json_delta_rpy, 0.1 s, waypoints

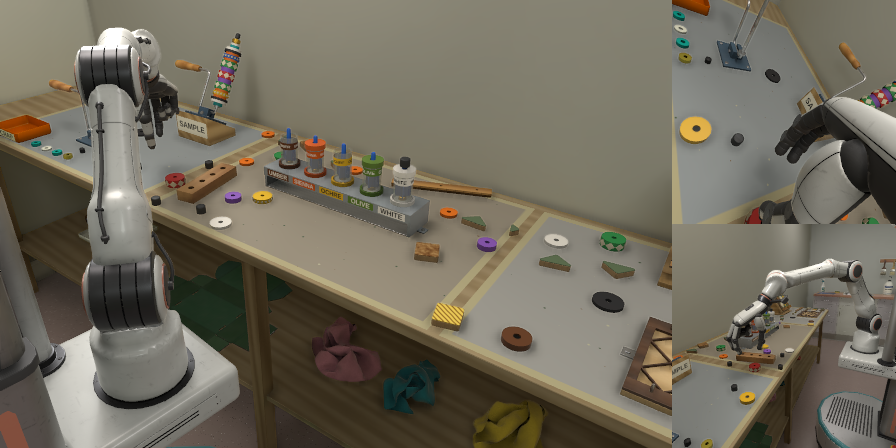R 480 630 935, 1 -1 -100, 60 80 -1, 65, tips 21 23 176, 34 110 178, 9 110 177, -14 57 93, -30 55 84. Base. Camera -250 -747 1518, 63 59 -50, 69 -73 1

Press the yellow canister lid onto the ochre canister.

{"arm": {"position": {"x": -40.6, "y": 62.2, "z": -22.3}, "rotation": {"roll": 0.6, "pitch": 0.1, "yaw": 5.0}, "thumb": {"thumb_x": 0.1, "thumb_y": 0.2, "thumb_z": 0.0}, "index": {"index_x": 0.0, "index_y": -0.4, "index_z": 0.0}, "middle": {"middle_x": 0.0, "middle_y": -0.4, "middle_z": 0.0}, "ring": {"ring_x": 0.0, "ring_y": -0.2, "ring_z": -0.2}, "little": {"little_x": 0.9, "little_y": -0.9, "little_z": -1.0}}, "base": {"forward": 0.0, "left": 0.4, "turn_left": 0.0}}
